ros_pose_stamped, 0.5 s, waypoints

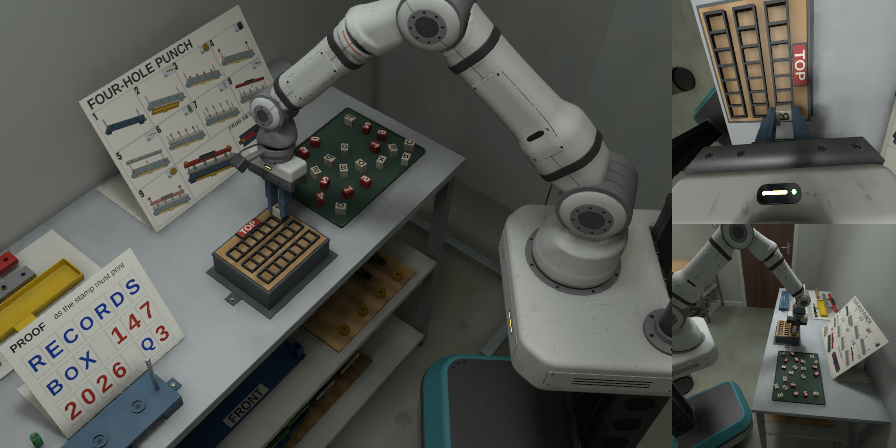R 595 -133 850, 0 17 -98, 80 -59 -10, 21. Base. Camera 439 863 1948, 3 -66 -75, -100 -5 1
pose: {position: {x: 0.5948, y: -0.1326, z: 0.8502}, orientation: {x: -0.891, y: -0.446, z: -0.038, w: 0.078}}
gripper: {position: 0.0208}
base: {forward: 0.0000, left: 0.0000, turn_left: 0.000}

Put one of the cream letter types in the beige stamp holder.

pose: {position: {x: 0.5950, y: -0.1326, z: 0.8437}, orientation: {x: -0.894, y: -0.447, z: -0.017, w: 0.030}}
gripper: {position: 0.0000}
base: {forward: -0.0003, left: 0.0000, turn_left: 0.000}
